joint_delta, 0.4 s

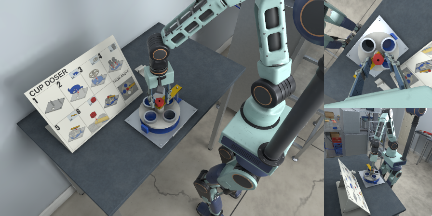R joints 14 20 51 120 -22 49 -99, 373 192 127, 0 -1 -100, 52 85 -1, 50. Torso joints 411. Base. Camera -51 682 959, 38 -45 -81, -77 -64 0

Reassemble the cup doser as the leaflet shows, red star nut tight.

R499499500500501500486478
